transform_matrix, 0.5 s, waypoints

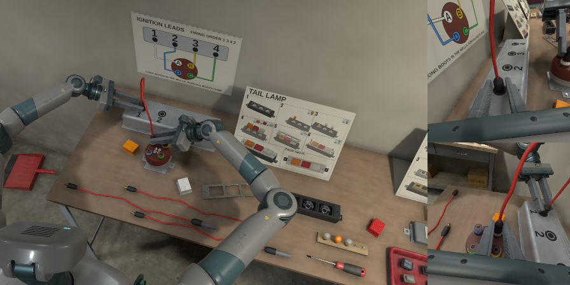R 664 13 129, 1 83 -56, 100 -1 0, 19. L 818 133 105, 30 -85 -44, -94 -34 0, 31. Base. Camera -49 -296 1221, 57 7 -82, 25 -96 9
right matrix: 0.003 1.000 0.008 0.664 0.562 -0.008 0.827 0.013 0.827 0.001 -0.562 0.129; gripper: 0.019
left matrix: 0.150 -0.941 0.302 0.818 -0.408 -0.338 -0.848 0.133 0.900 0.004 -0.435 0.105; gripper: 0.031
base: 0.000 0.000 0.000

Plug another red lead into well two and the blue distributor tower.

right matrix: 0.001 1.000 0.009 0.664 0.556 -0.008 0.831 0.010 0.831 0.004 -0.556 0.133; gripper: 0.024
left matrix: 0.150 -0.941 0.302 0.817 -0.408 -0.337 -0.848 0.136 0.900 0.004 -0.435 0.108
